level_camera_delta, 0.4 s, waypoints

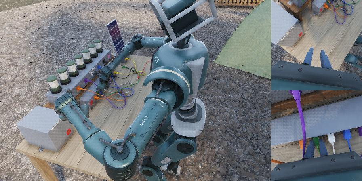R -285 770 993, -35 93 12, 31 -1 95, 17. L -283 589 569, -7 88 47, 99 1 12, 25. Base. Camera 813, -3 61 79, 100 5 0

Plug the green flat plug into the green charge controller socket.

R494499501500500503483 L497502500500500500500 B500500500
